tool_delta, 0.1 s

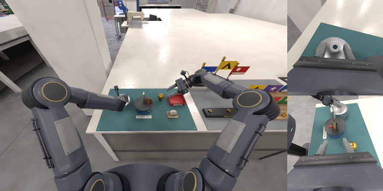R 174 491 517, -79 61 -1, -1 0 100, 51. L -180 571 553, -18 57 80, 98 0 22, 55. Base. Head 0 45. Camera 665, 0 71 71, 100 0 0

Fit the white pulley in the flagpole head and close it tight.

R503499504500500500496 L502499493 B500500500 E501500
